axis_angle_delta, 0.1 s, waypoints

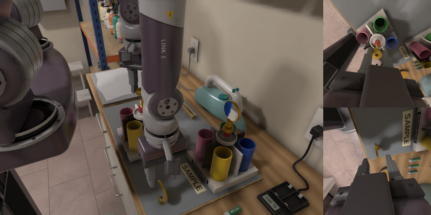R 288 -238 1005, -1 0 -100, 100 -3 -1, 46. L 329 3 1106, -1 0 -100, 70 -71 -1, 27. Base. Camera 152 -543 1439, 34 74 -58, 91 -42 -1

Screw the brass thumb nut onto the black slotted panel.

right position: 0.1 0.0 0.0; rotation: 0.23 -0.01 -0.97 0.6
left position: 0.1 0.1 -1.1; rotation: 0.59 0.08 -0.80 0.3; gripper: 1.7
base: 0.1 0.0 0.0
